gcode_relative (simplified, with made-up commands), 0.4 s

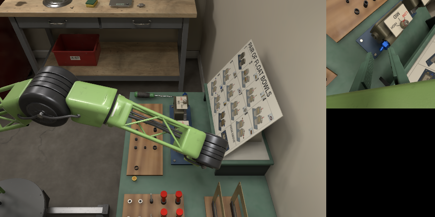R 1069 -73 1021, -9 58 -81, 51 72 47, 33. Base. Camera 924 -621 1866, 5 66 -75, 100 -6 1

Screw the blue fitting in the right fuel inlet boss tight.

G91 G1 X0.4 Y2.2 Z-4.7 A14.9 B-22.8 C9.1 S32.5
